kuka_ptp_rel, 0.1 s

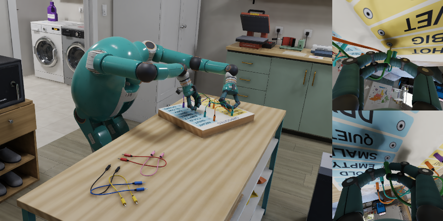R joints 113 37 -82 104 65 -73 8, 522 65 75, 41 19 -89, -2 98 19, 2, tips 0 -12 130, 12 10 132, -12 3 129. L joints 83 56 -44 71 100 -66 -114, 670 169 79, 24 -59 -77, 76 60 -23, 2, tips 0 12 130, 12 -10 131, -12 -4 129. Torso joints 396. Base. Camera 1202 -1532 705, -45 82 -35, 87 50 6

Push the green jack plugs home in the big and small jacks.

R: PTP_REL {A1 0.02, A2 -0.06, A3 0.03, A4 -0.04, A5 0.02, A6 -0.03, A7 0.00}
R: GRIP(0.0)
L: PTP_REL {A1 -0.13, A2 0.08, A3 -0.01, A4 0.42, A5 -0.11, A6 0.13, A7 0.30}
L: GRIP(0.0)
